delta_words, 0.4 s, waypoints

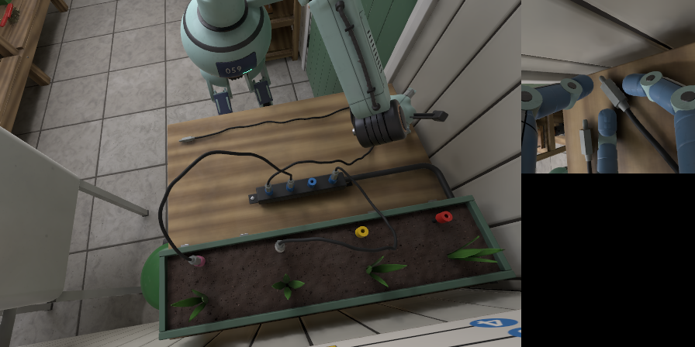R 316 553 404, 51 63 58, -42 77 -47, 31, tips 0 -23 147, 21 11 147, -21 11 147. Base. Camera 1353, -7 92 40, 100 8 0

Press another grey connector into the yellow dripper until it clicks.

R right 1 down 6 tipaway 0 close 31t500518495i480489492m520489492 B500500500
